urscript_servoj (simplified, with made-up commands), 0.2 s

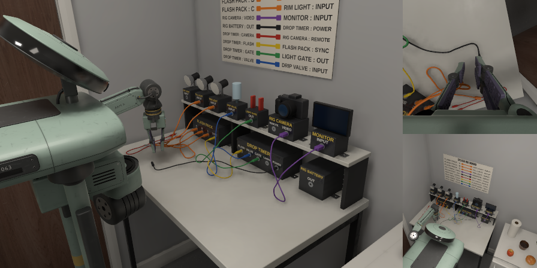R joints -108 105 68 111 -108 -102 -69, 512 332 96, 5 8 -100, -88 48 -1, 22. Torso joints 574. Base. Camera 4 -787 630, 50 78 -37, 83 -56 -6
servoj([-1.8796, 1.8398, 1.1856, 1.9419, -1.8827, -1.7769, -1.2127])
rq_move(209)
set_torso([0.574])
set_base([0.000, 0.000, 0.0000])

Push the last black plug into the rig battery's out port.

servoj([-1.9329, 1.8220, 1.2577, 1.9675, -1.8447, -1.7364, -1.3250])
set_base([0.000, 0.000, -0.0001])
